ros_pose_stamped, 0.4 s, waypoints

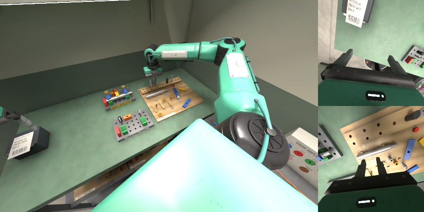R 613 -417 985, -1 0 -100, -36 -93 0, 32. L 566 238 1093, 0 0 -100, 0 -100 0, 110. Base. Head -40 48. Camera 116 -51 1440, 51 -43 -75, -64 -77 0
right_pose: {position: {x: 0.6131, y: -0.4168, z: 0.9850}, orientation: {x: 0.983, y: -0.184, z: -0.003, w: 0.000}}
right_gripper: {position: 0.0319}
left_pose: {position: {x: 0.5664, y: 0.2377, z: 1.0929}, orientation: {x: -1.000, y: 0.000, z: 0.001, w: 0.000}}
left_gripper: {position: 0.1100}
base: {forward: 0.0000, left: 0.0000, turn_left: 0.000}
head: {pan: -0.695, tilt: 0.843}

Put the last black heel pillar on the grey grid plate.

right_pose: {position: {x: 0.6489, y: -0.5747, z: 0.9804}, orientation: {x: 0.974, y: -0.226, z: -0.001, w: 0.002}}
left_pose: {position: {x: 0.5663, y: 0.2373, z: 1.0933}, orientation: {x: -1.000, y: 0.000, z: 0.000, w: 0.000}}
base: {forward: -0.0001, left: 0.0001, turn_left: 0.000}
